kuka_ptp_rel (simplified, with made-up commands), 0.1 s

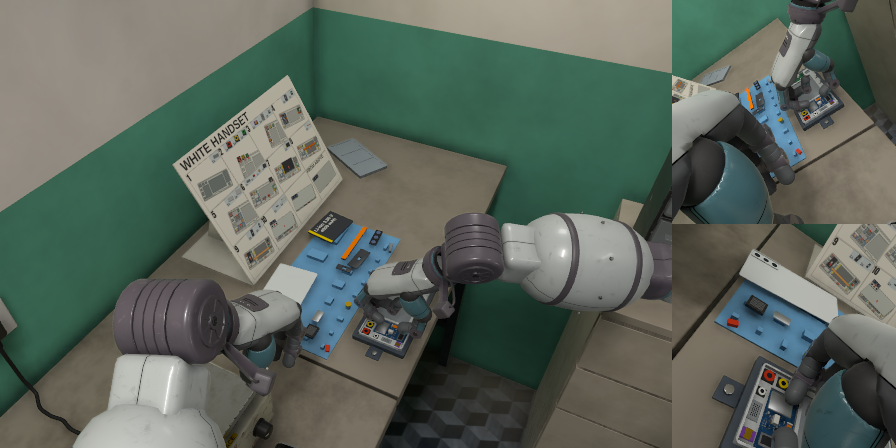R joints 14 61 4 124 44 -71 33, 564 -438 13, -5 0 -100, 100 -6 -5, 12, tips 24 35 133, 26 82 135, 9 54 93. L joints 81 11 -52 98 70 -85 -20, 641 -189 154, 0 0 -100, -2 100 0, 30, tips 21 -33 153, 30 -83 155, 6 -83 154. Torso joints 464. Base. Camera 368 145 786, 35 -66 -66, -88 -47 0

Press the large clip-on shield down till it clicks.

R: PTP_REL {A1 -0.03, A2 -0.02, A3 -0.01, A4 0.07, A5 -0.05, A6 -0.03, A7 0.05}
R: GRIP(11.4)
